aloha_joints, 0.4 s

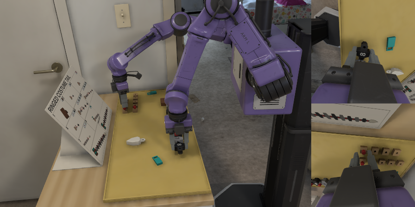R joints 109 7 37 57 -20 -77 27, 633 -128 844, -1 0 -100, 40 -92 0, 27. L joints 154 -7 8 134 14 -23 106, 363 198 834, 0 0 -100, 99 14 0, 39. Torso joints 686. Base. Camera 328 1081 1500, 11 -87 -48, -99 -8 -8
[2.692, -0.121, 0.136, 2.334, 0.237, -0.404, 1.857, 0.41, 1.908, 0.116, 0.653, 0.989, -0.351, -1.341, 0.479, 0.29, 0.686, 0.000, 0.000, 0.000]

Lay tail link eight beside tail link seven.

[2.672, -0.126, 0.136, 2.326, 0.241, -0.392, 1.863, 0.27, 1.898, 0.111, 0.650, 0.969, -0.352, -1.341, 0.477, 0.29, 0.686, 0.000, 0.000, 0.000]
